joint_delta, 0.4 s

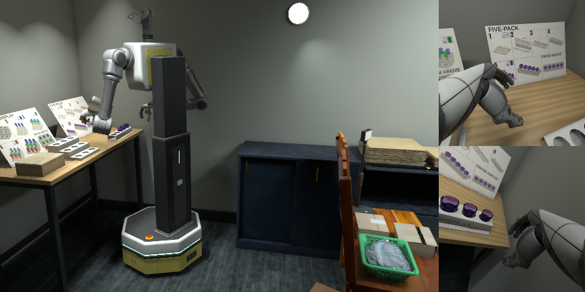R joints -17 33 -27 124 -11 -54 45, 445 -293 110, 21 0 -98, 98 -1 21, 53, tips 13 16 134, 26 85 135, 7 85 135, -11 44 71. L joints -4 22 -36 121 -13 -63 82, 508 136 144, 26 -47 -84, -90 -44 -3, 79, tips 11 -3 134, 26 -99 136, 7 -98 136, -11 -43 72. Torso joints 880. Base. Camera -1585 1520 665, 56 -78 -28, -81 -59 1

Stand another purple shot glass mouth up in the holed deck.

R500500500500500499500501t500501499i500500500r500500500 L448497593488451498571499t500500500i500500500m500500500r500500500 B500500500
